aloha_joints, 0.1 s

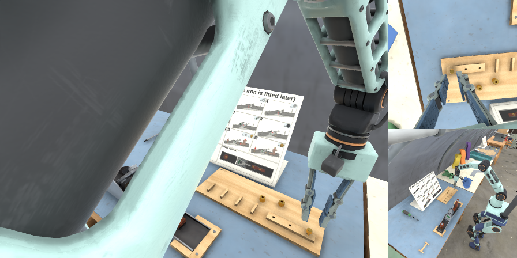R joints -6 43 -21 86 18 56 -30, 586 -76 74, 0 1 -100, -17 99 1, 24. Torso joints 308. Base. Camera 136 -51 423, 75 53 -41, 59 -81 4
[-0.108, 0.742, -0.373, 1.494, 0.313, 0.970, -0.524, 0.17, 0.308, 0.000, 0.000, 0.000]

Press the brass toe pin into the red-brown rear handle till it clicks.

[-0.102, 0.765, -0.360, 1.535, 0.323, 0.902, -0.537, 0.17, 0.308, 0.000, 0.000, 0.000]
